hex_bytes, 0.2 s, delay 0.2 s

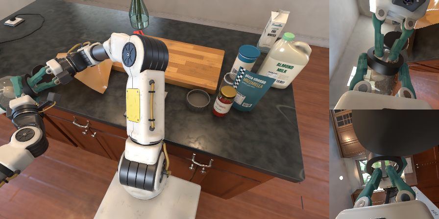R -400 385 366, -69 2 -73, -2 100 5, 8. L -421 388 347, -47 0 89, 2 100 2, 70. Camera 663, 0 82 58, 100 0 0

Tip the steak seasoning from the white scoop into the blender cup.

7FB7F97F46327E4462FFF80080080080080080029E
